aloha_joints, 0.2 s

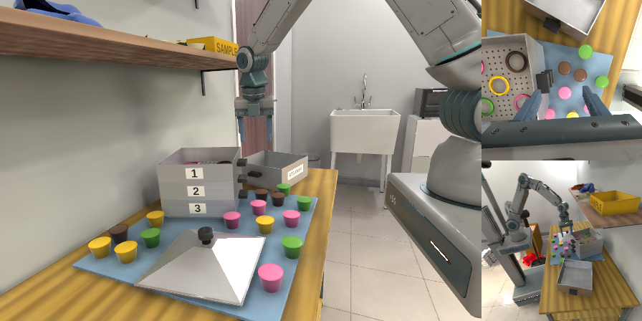R joints -1 30 -35 104 12 46 49, 506 -249 233, 0 -17 -99, -100 -7 1, 70. Torso joints 536. Camera 402 543 382, 18 -95 -27, -98 -18 -4
[-0.015, 0.528, -0.602, 1.817, 0.205, 0.800, 0.850, 0.64, 0.536]

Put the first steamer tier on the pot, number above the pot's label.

[0.011, 0.626, -0.567, 1.700, 0.245, 0.822, 0.862, 0.53, 0.536]
